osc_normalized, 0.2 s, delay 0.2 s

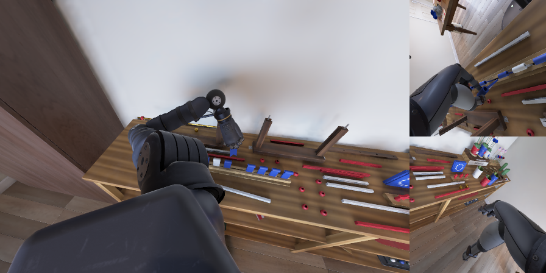R 511 -201 1177, 0 0 -100, 100 0 0, 96, tips 15 -12 123, 21 106 124, 4 106 125, -13 107 122, -28 104 102. L 338 408 1025, 52 11 -85, 18 95 24, 4, tips 15 -31 124, 16 -57 126, 7 -44 68, -10 -41 60, -22 -40 54. Base. Head 70 46. Camera 78 76 1487, 24 65 -72, 94 -34 0

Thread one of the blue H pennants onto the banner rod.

[0.000, 0.000, 0.000, 0.000, 0.000, 0.000, -1.00, 0.000, 0.000, 0.000, 0.000, 0.000, 0.000, 0.000, 0.000, 0.000, 0.000, 0.000, 0.000, 0.000, 0.000, 0.000, -0.208, 0.214, -0.007, -0.011, 0.013, 0.356, 1.00, 0.000, 0.000, 0.000, 0.000, 0.000, 0.000, 0.000, 0.000, -0.007, 0.000, 0.000, -0.007, 0.004, 0.000, -0.007, 0.000, 0.000, 0.000, 0.000, 0.000]
